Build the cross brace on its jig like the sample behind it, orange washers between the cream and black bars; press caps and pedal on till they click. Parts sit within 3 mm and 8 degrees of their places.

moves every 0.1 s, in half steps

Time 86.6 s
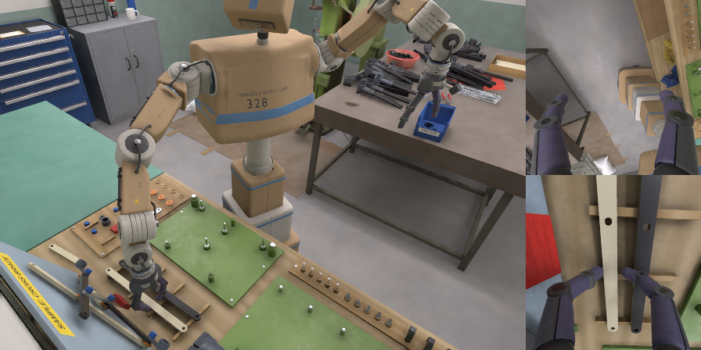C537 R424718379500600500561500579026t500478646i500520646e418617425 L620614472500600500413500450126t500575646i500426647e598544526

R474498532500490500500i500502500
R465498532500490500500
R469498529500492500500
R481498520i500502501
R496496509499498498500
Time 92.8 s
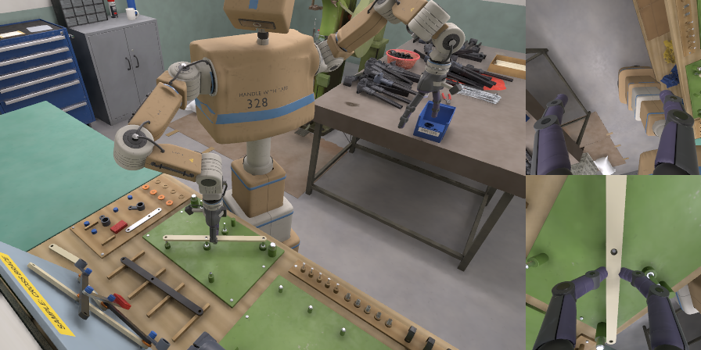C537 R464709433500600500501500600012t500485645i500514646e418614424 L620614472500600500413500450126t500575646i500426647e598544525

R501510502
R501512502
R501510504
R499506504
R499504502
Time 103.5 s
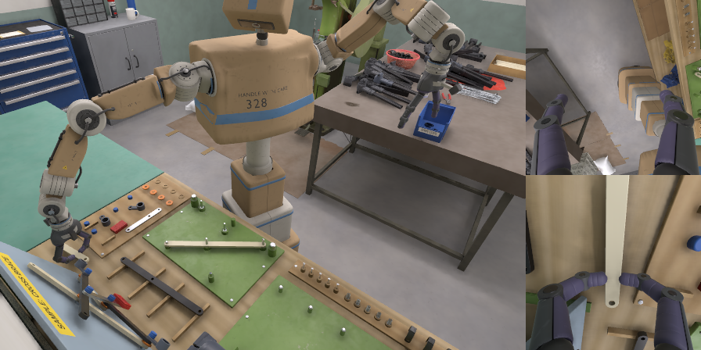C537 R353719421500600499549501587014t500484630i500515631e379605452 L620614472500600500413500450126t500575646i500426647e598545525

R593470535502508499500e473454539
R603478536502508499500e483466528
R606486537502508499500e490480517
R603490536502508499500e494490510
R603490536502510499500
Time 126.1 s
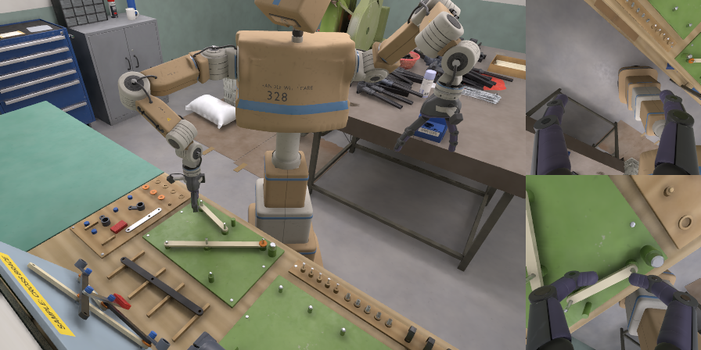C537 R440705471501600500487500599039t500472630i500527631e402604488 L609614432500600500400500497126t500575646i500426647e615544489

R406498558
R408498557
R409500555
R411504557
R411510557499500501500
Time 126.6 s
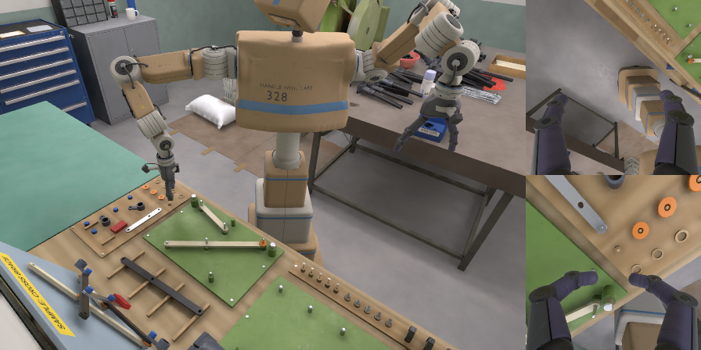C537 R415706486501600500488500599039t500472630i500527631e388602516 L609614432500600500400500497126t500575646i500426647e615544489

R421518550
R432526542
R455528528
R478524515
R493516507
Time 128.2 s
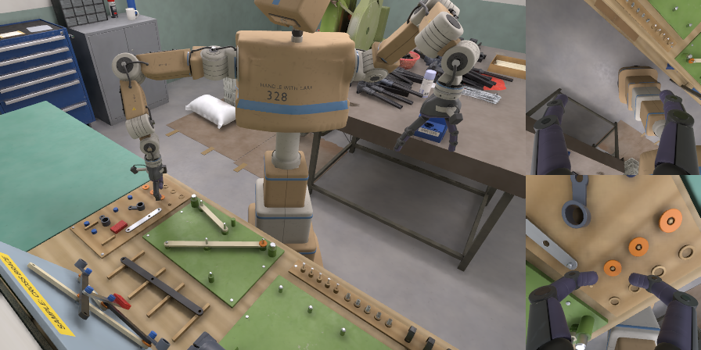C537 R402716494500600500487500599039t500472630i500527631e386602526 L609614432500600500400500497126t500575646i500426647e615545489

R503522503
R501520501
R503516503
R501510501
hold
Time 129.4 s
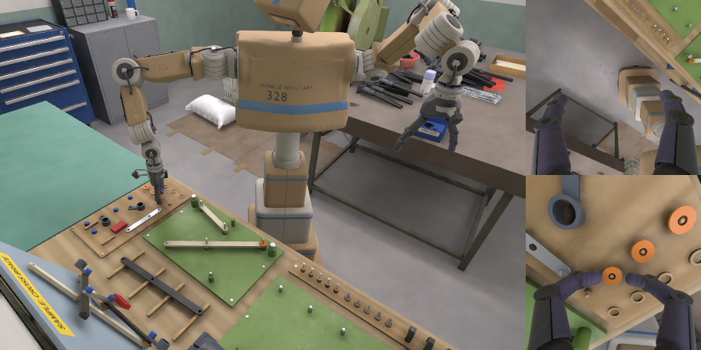C537 R402721494500600500487500599029t500477630i500522630e387604522 L609614432500600500400500497126t500575646i500426647e615545489

Rt500502500i500495500
Rt500502500i500495500
Rt500503500i500495500
Rt500499500i500499500
Rt500501499i500497498
Rt500502498i500495497
R503492503i500496498
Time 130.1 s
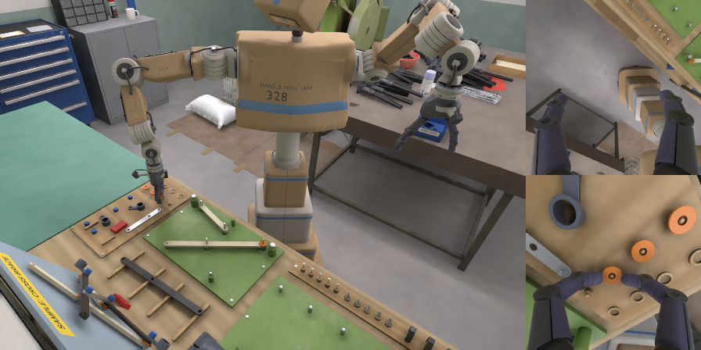C537 R402721494500600500487500599022t500479630i500517630e387604522 L609614432500600500400500497126t500575646i500426647e615545489

R503484503t500504499i500495499
R509476492i500494498
R523472475500500497500t500505498i500493497
R541474456502500493500t500506497i500491496
R557480438502500490500
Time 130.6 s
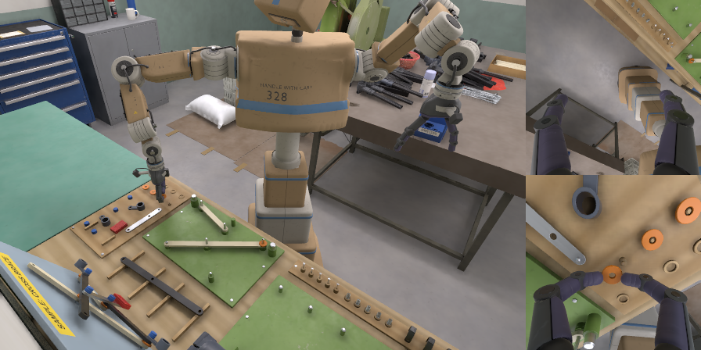C537 R407715489502600500487500599022t500479630i500517630e387603520 L609614432500600500400500497126t500575646i500426647e615545489

R564484428502500490500
R567486426502500490500
R566486427502500490500
R569484424502500490500
R569484427500500492500
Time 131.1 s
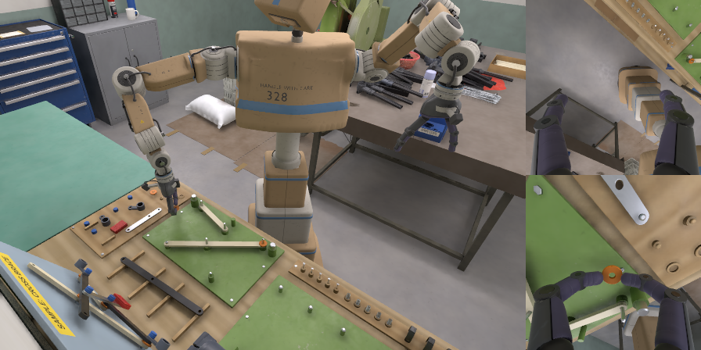C537 R424712469511599502488499599022t500479630i500517631e394606502 L609614432500600500400500497126t500575646i500426647e615544489

R570486423499500490500
R569486424500500489500
R567486426500500489500
R567486426500500489500
R567486426500500492500
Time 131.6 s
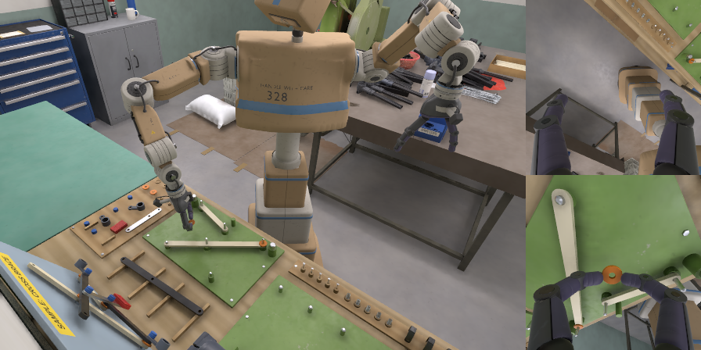C537 R443709448521598503487500599022t500479630i500517631e406608485 L609614432500600500400500497126t500575646i500426647e615544489

R563486433500500492500
R553488445500500492500
R537490460
R523492475
R513494488499502499500
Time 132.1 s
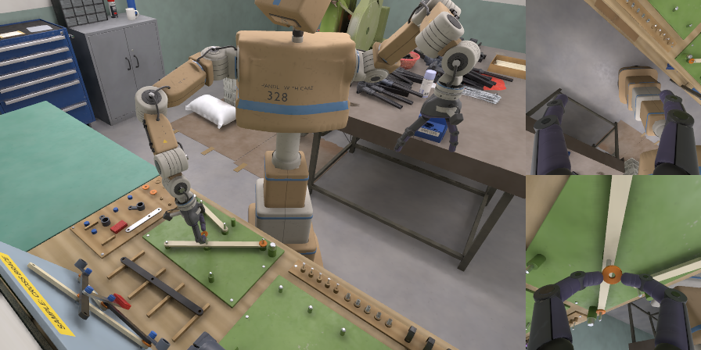C537 R455707434526596504487499599022t500479630i500517631e418610475 L610614432500600500400500497126t500575646i500426647e615544489

R507496496
R501498501499500499500
hold
hold
R500504503500500497500
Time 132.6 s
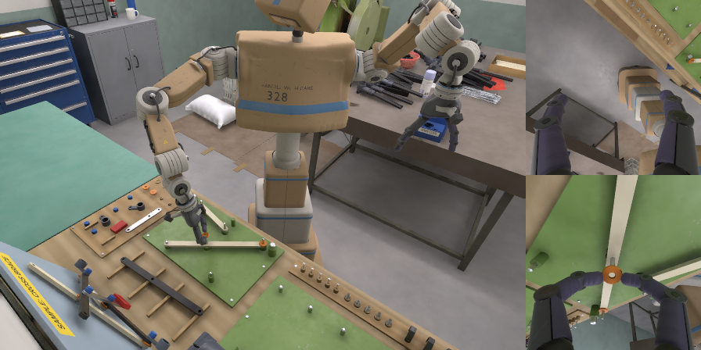C537 R456707433527596503488500599022t500479630i500517631e418610474 L610614432500600500400500497126t500575646i500426647e615544489

R498510504
R500510506500500497500
R500506503
R504502502
R508500503500500503500
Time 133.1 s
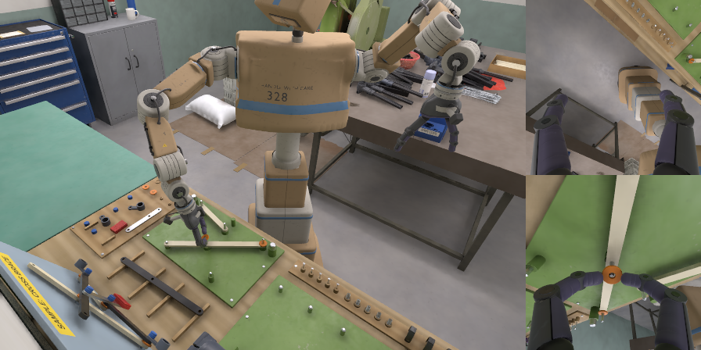C537 R455710433530595503488500599022t500479630i500517631e419612474 L610614432500600500400500497126t500575646i500426647e615544489

R507502504498500516500
R504504504498500530500
R506506503496500537500
R504510502495500535500
R503514503496500523500
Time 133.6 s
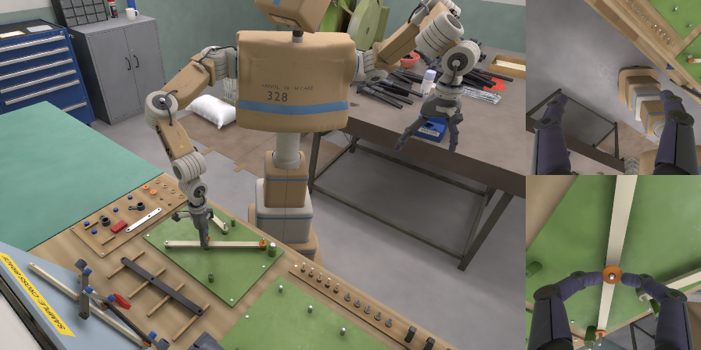C537 R456712433506600501488500599022t500479630i500517631e426611470 L610614432500600500400500497126t500575646i500426647e615544489

R501516504
R500514503
R499508501
R500502503
hold
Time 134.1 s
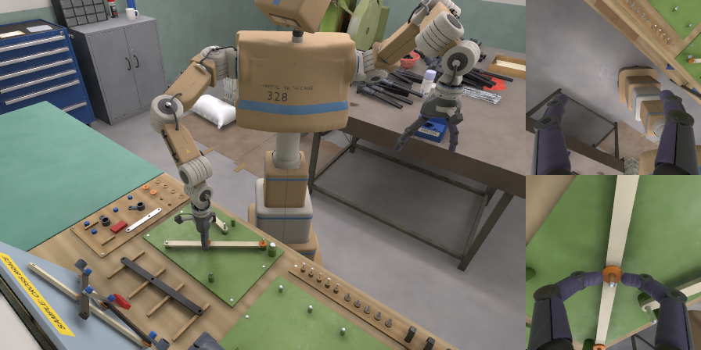C537 R456716433502600500488500599022t500479630i500517631e429614469 L610614432500600500400500497126t500575646i500426647e615544489

hold
R500498503
Rt500505498i500493497
Rt500502499i500498499
Rt500499500i500501500
Rt500496500i500503500
Rt500494500i500506500
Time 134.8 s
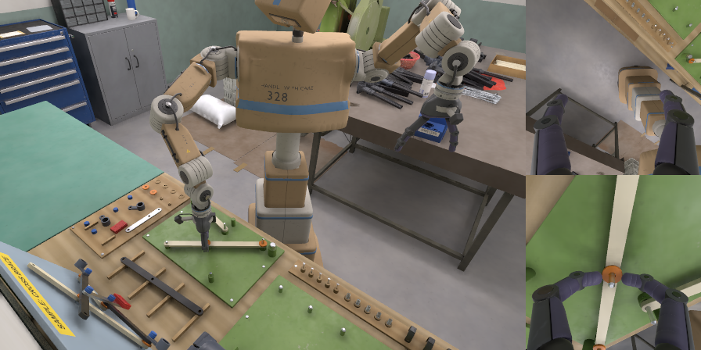C537 R456716433502600500488500599026t500477630i500519631e429614469 L610614432500600500400500497126t500575646i500426647e615544489

Rt500494500i500509500
hold
Ri500505500
hold
hold
R500494503
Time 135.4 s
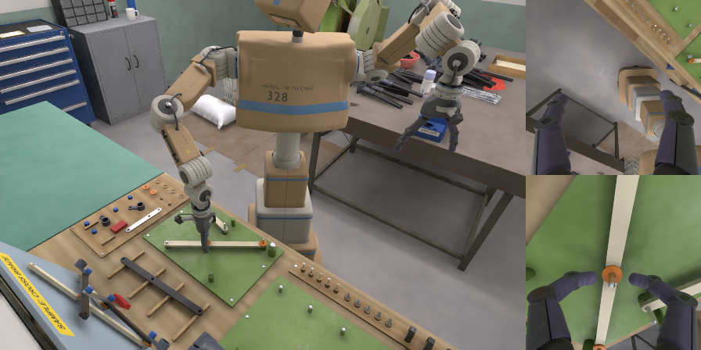C537 R456716433502600500488500599039t500472630i500527631e429614469 L610614432500600500400500497126t500575646i500426647e615544489

R500486503
R500478506
R487468518500502500500
R469462534499504501500
R452468557500506500500
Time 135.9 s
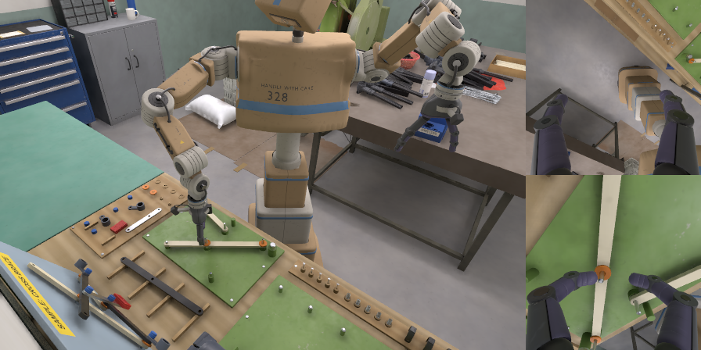C537 R451710438502600500490501599039t500472630i500528631e422610472 L610614432500600500400500497126t500575646i500426647e615544489

R437478570500506500500e426480547
R427490580501508501500e428484554
R428496581501508501500
R430496580500508500500
R428496581500508500500
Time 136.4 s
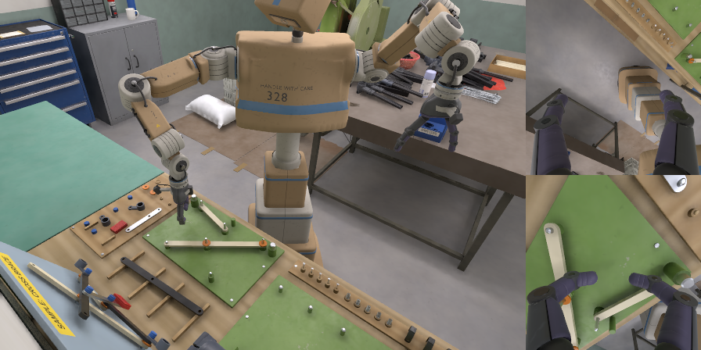C537 R432708459501600499497501600039t500472630i500528631e402606488 L609614432500600500400500497126t500575646i500426647e615544489

R427498580501510501500
R430498577501508501500
R428498581501508501500
R430496580501508501500
R430496580500510500500
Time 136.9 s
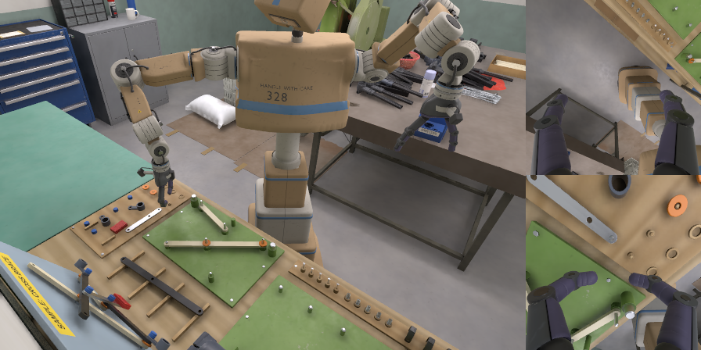C537 R412708480500600500505500600039t500472630i500528631e389603513 L609614432500600500400500497126t500575646i500426647e615545489

R431498579500508500500
R431502579501508501500
R431506576500508503500
R440514565499508501500
R456522550500506500500
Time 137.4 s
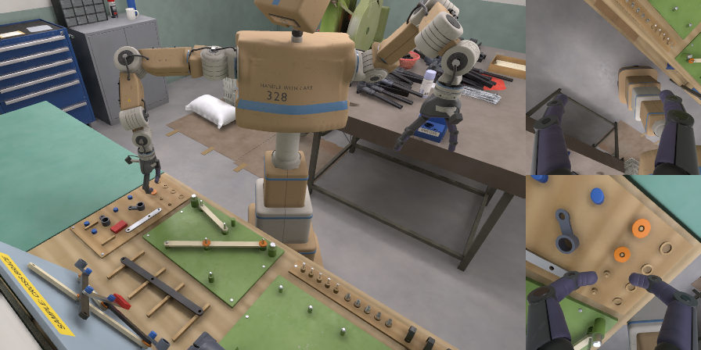C537 R394711499500600500513500599039t500472630i500528631e386599534 L609614432500600500400500497126t500575646i500426647e615545489

R474522530
R491518514
R498508504
R501500504
hold
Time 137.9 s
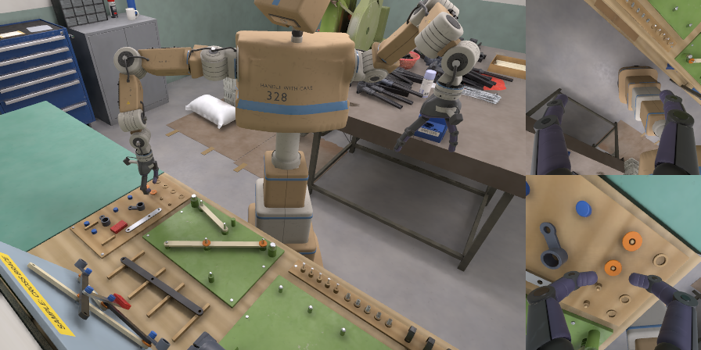C537 R392714502500600500513500599039t500472630i500528631e386600535 L609614432500600500400500497126t500575646i500426647e615545489

hold
R503508503
R504518504
R501522504
R501520504
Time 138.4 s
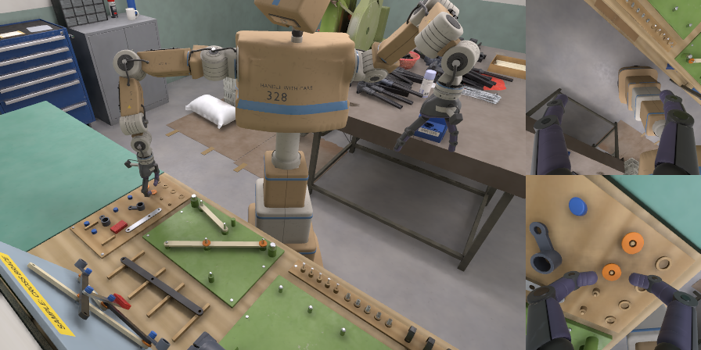C537 R392719502500600500513500599039t500472630i500528631e386601532 L609614432500600500400500497126t500575646i500426647e615545489

R503516503
R504510502
hold
R501498501
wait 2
Rt500508500i500495500
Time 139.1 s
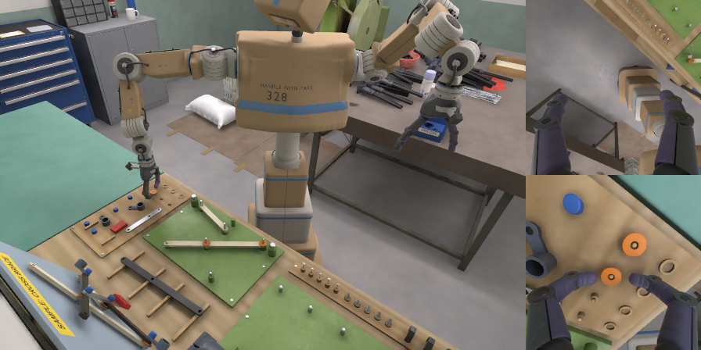C537 R392721502500600500513500599039t500472630i500527631e386602529 L609614432500600500400500497126t500575646i500426647e615545489

hold
Ri500495500
Ri500495500
Rt500498500i500495500
Rt500496500i500495500
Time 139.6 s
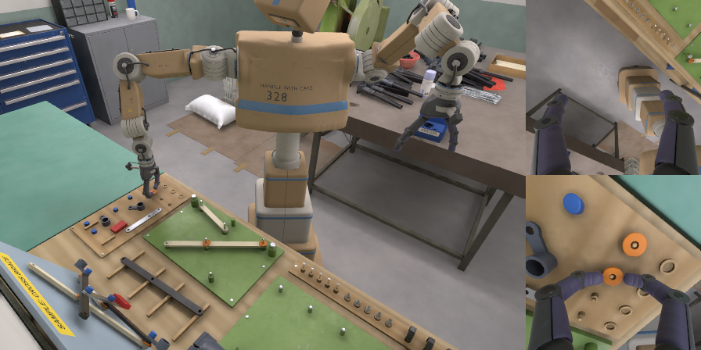C537 R392721502500600500513500599025t500478630i500519631e386602529 L609614432500600500400500497126t500575646i500426647e615545489

Rt500496500i500495500
Ri500495500
Ri500495500
Ri500495500
Rt500503499i500499499
Rt500505499i500496498
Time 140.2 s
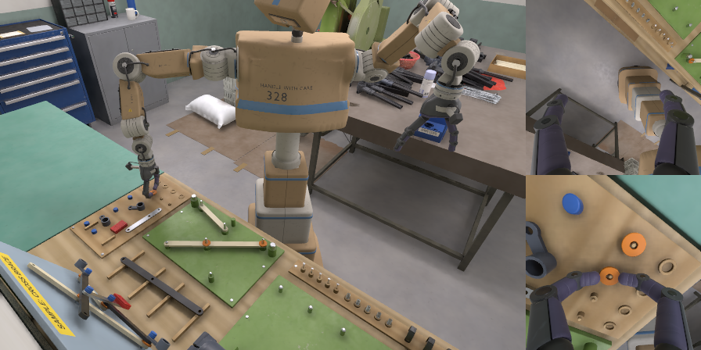C537 R392721502500600500513500599022t500475630i500514631e386602530 L609614432500600500400500497126t500575646i500426647e615545489

R501496501t500506499i500496497
R501488501i500494497
R504478502
R514462495t500505498i500493497
R529452484499502499500t500506497i500492496
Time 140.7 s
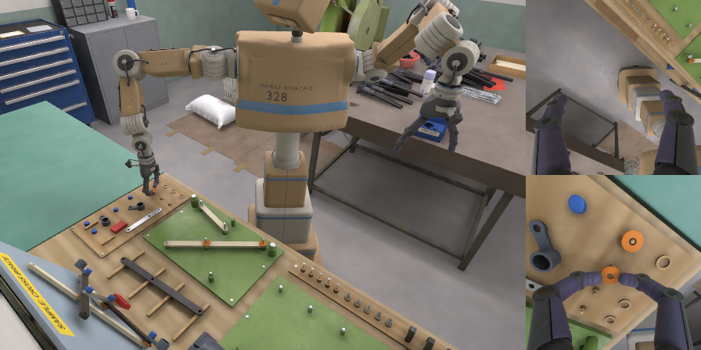C537 R393717501500600500513500599020t500478631i500514630e386600533 L609614432500600500400500497126t500575646i500426647e615545489

R552454468499502496500
R574462453499500493500t500507497i500490496
R584474446500500492500
R588480442499500490500
R589488443499500490500
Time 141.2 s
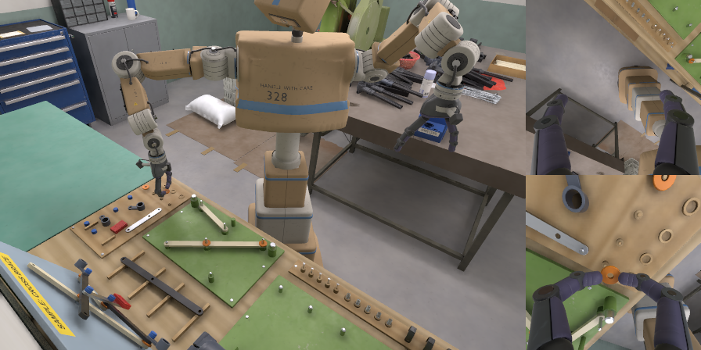C537 R412708489506600498514501599019t500478631i500514631e387602525 L609614432500600500400500497126t500575646i500426647e614545489

R588492447499500490500
R588494445499500490500
R588496445499500490500
R589496443499500490500e534514416
R589496443499500490500
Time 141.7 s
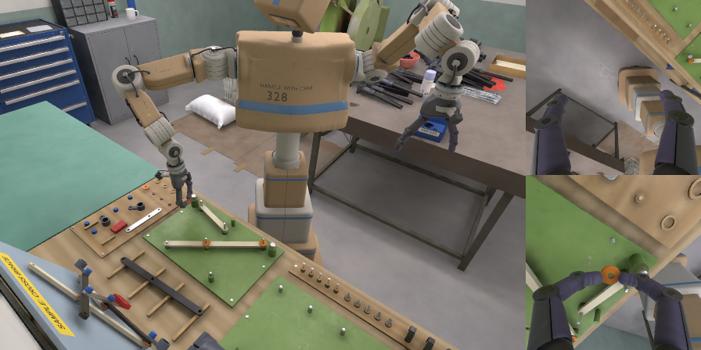C537 R436707473515599498514500599019t500478631i500514632e393606505 L609614432500600500400500497126t500575646i500426647e615545489

R588496445497500491500
R591498445497500491500
R588496445497500491500
R584496446499500490500
R574496453497500491500
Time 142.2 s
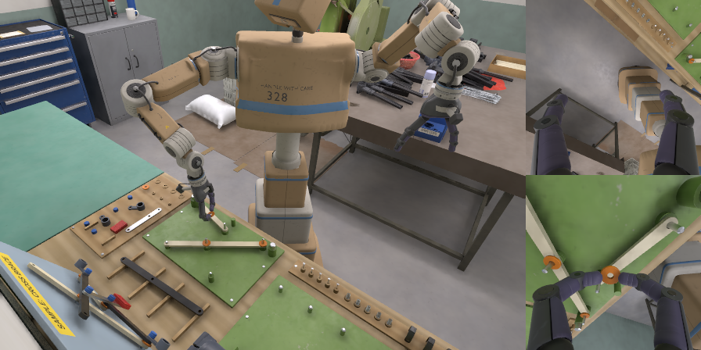C537 R459707458523597497514500599019t500478631i500514632e405611486 L610614432500600500400500497126t500575646i500426647e615545489

R561496462497500494500
R543496476499500496500
R526498487499500496500
R511498495
hold
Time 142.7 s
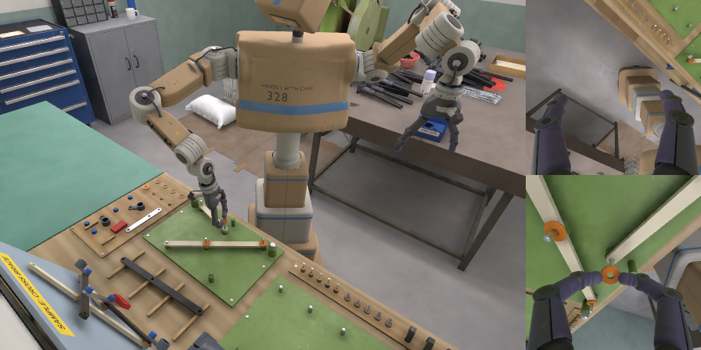C537 R469707451527596496514500599019t500478631i500514632e411613480 L610614432500600500400500497126t500575646i500426647e615544489

hold
hold
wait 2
R497498503
hold
hold
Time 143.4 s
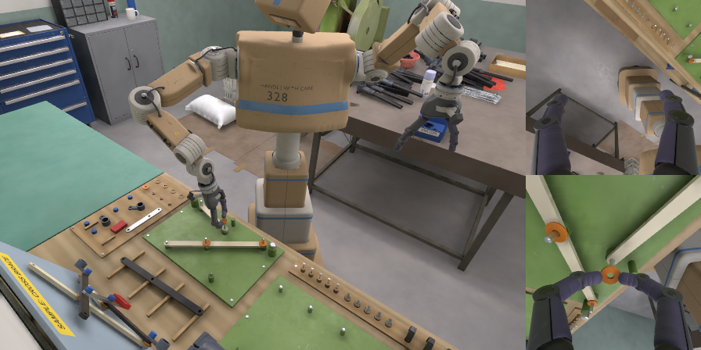C537 R469707451527596496514500599019t500478631i500514632e411613481 L610614432500600500400500497126t500575646i500426647e615544489

hold
R501502504
R503508506
R503510506
R503508503
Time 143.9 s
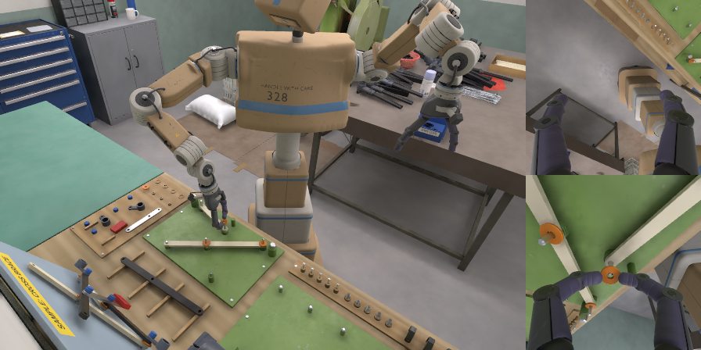C537 R469709452527596496514500599019t500478631i500514632e411614481 L610614432500600500400500497126t500575646i500426647e615544489

R504504502
R507500502500500503500
R507502502502500514500
R504504502505500528500
R504508502505500537500e579494444
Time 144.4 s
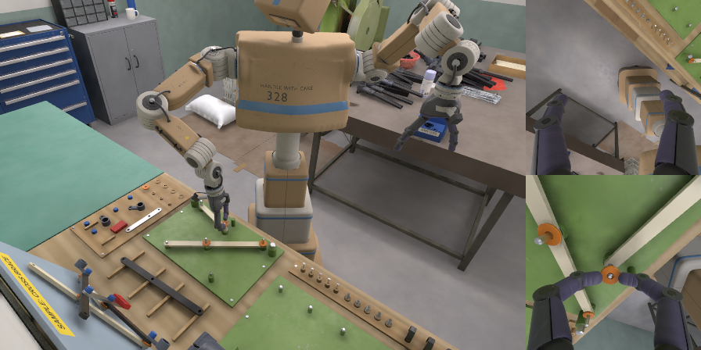C537 R470711452514599498514500599019t500478631i500514632e417614476 L609614432500600500400500497126t500575646i500426647e615544489

R504510502505500537500
R501512501502500523500
R500514503
R498514504500500503500
R499510501
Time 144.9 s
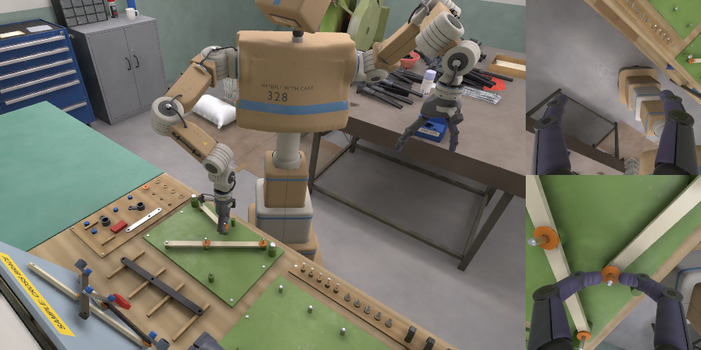C537 R470715451499600500514500599019t500478631i500514632e429615469 L610614432500600500400500497126t500575646i500426647e615544489

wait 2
R501498504
hold
R500498503
hold
Rt500504498i500495497
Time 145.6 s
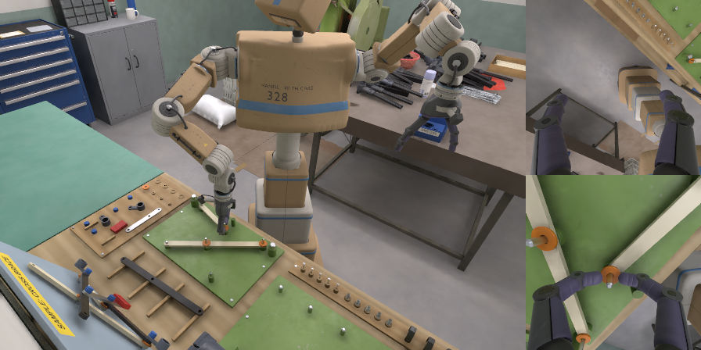C537 R470716451499600500514500599019t500478631i500514632e429616469 L610614432500600500400500497126t500575646i500426647e615544489

Rt500499500i500499500
Rt500498500i500502500
Rt500495500i500505500
Rt500491500i500514500
Rt500495499
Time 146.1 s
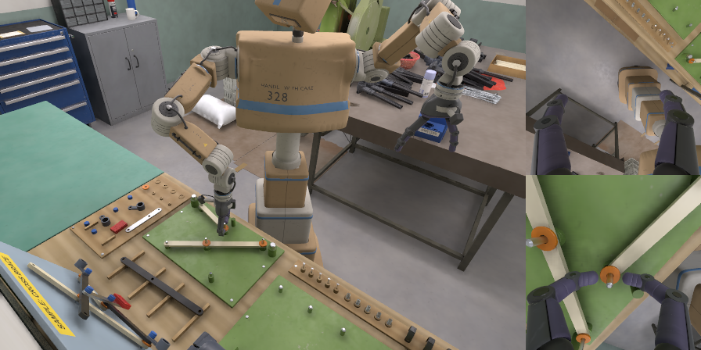C537 R470716451499600500514500599035t500471631i500522632e429616469 L610614432500600500400500497126t500575646i500426647e615544489

Rt500499499i500509499
Ri500503499
R500492503t500501500
R500482503
R491470508
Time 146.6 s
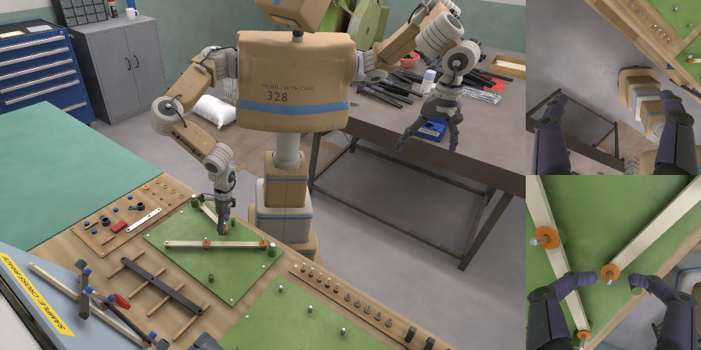C537 R470714452500600500514500599039t500472630i500527631e429615469 L610614432500600500400500497126t500575646i500426647e615544489

R475458518
R454458533
R432466548
R415476558
R409488561
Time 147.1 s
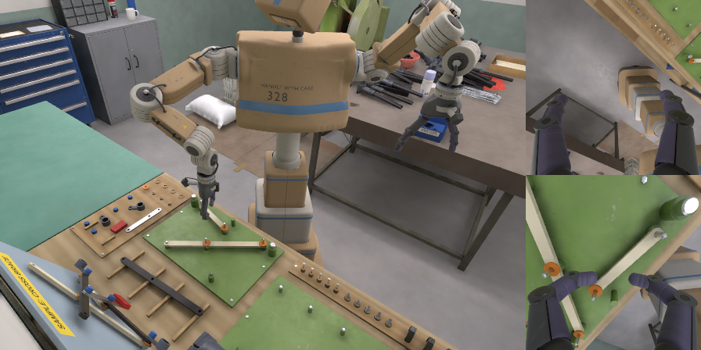C537 R453706463500600499514501599039t500472630i500527631e413609478 L610614432500600500400500497126t500575646i500426647e615544489

R411494560
R412496561
R412496561
R413498560
R410498562
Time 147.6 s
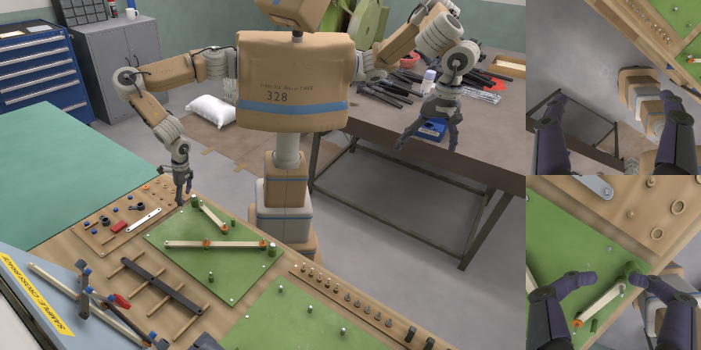C537 R429705478500600500514500599039t500472630i500527631e394606502 L609614432500600500400500497126t500575646i500426647e615544489

R412498561
R410496562501500499500
R412496561
R412498561
R412500561
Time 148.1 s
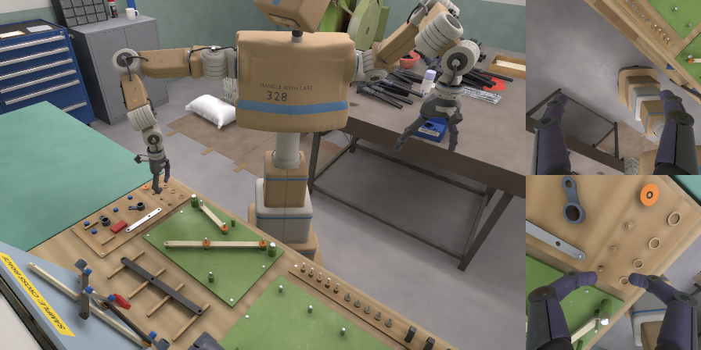C537 R404706495501600500514499599039t500472630i500527631e386600529 L609614432500600500400500497126t500575646i500426647e615545489

R412504561e501486576
R413510560e504492562
R423518553e504496540 Le497500497
R439524543499498501500
R459528530
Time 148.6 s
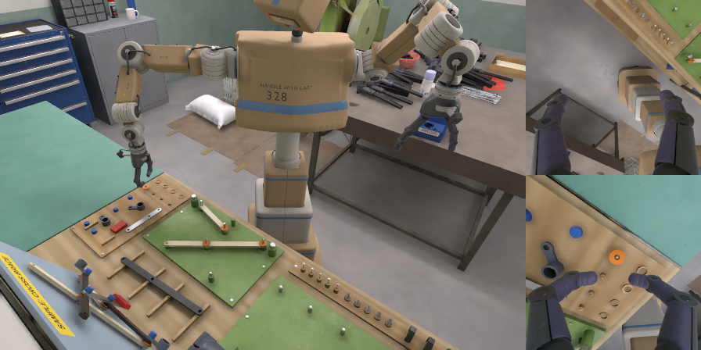C537 R384711508501600500514500599039t500472630i500527631e387598543 L609614432500600500400500497126t500575646i500426647e614545489

R480526516
R494516505
R500504503
hold
hold
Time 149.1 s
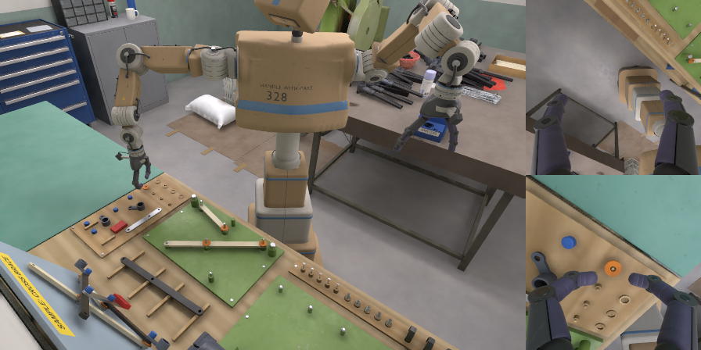C537 R382714509500600500513500599039t500472630i500527631e386598541 L609614432500600500400500497126t500575646i500426647e615545489

hold
hold
hold
R504496502
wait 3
R503506503
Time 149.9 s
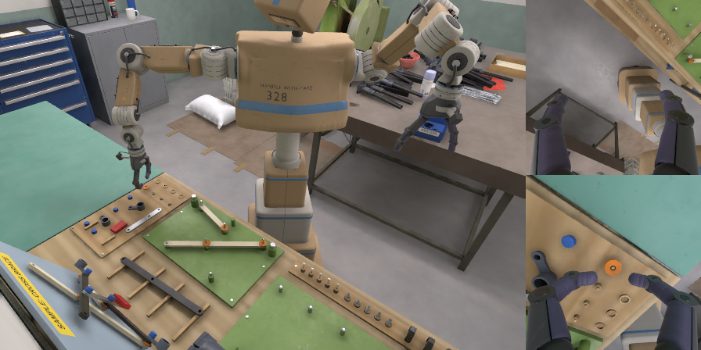C537 R382714509500600500513500599039t500472630i500527631e386598541 L609614432500600500400500497126t500575646i500426647e615545489

R503516506
R503522506
R503522503
R501516501
R503510503
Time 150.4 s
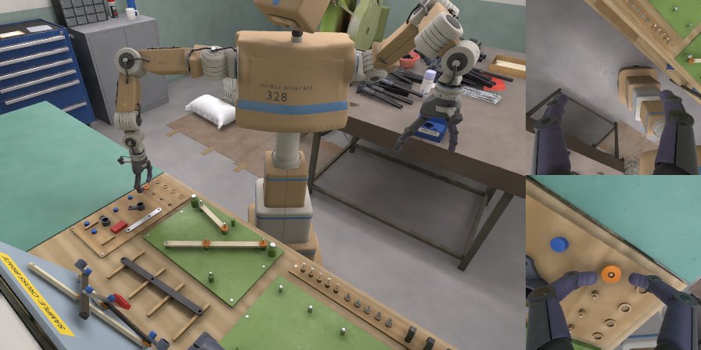C537 R382720510500600500513500599039t500472630i500527631e386600536 L609614432500600500400500497126t500575646i500426647e615545489

R503504503500502500500
hold
hold
R501496501t500505500i500495500
hold
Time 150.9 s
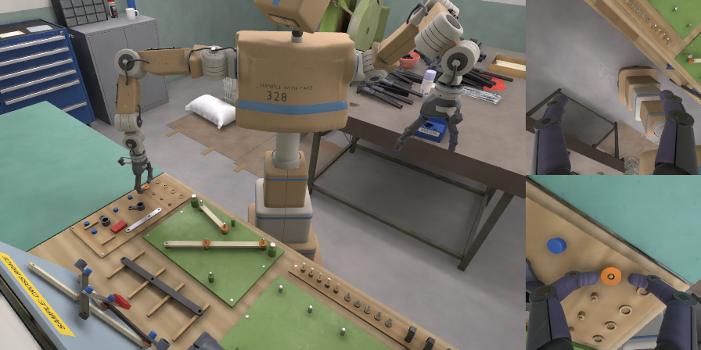C537 R382721510500600500514500599034t500474630i500525631e386601535 L609614432500600500400500497126t500575646i500426647e615545489

Rt500504500i500495500
Rt500503500i500495500
Ri500495500
Rt500502500i500495500
Rt500503500i500495500
